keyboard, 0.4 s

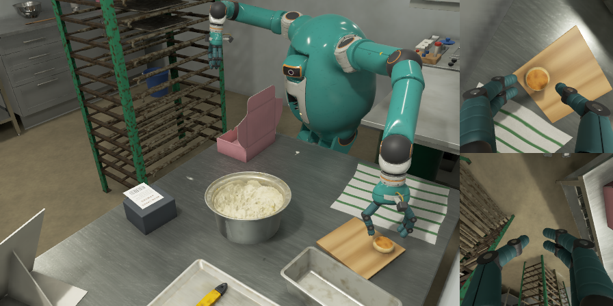R -100 551 1656, -16 98 -7, 39 0 -92, 22, tips 0 -20 145, 12 18 146, -12 18 146. L 389 717 740, 3 99 -15, -100 4 7, 61, tips 0 40 145, 12 -38 146, -12 -38 146. Base. Camera 790, -2 53 85, 100 4 0

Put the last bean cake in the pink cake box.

L> f19 x2 thumb 0 -1 0 index 0 1 0 middle 0 1 0
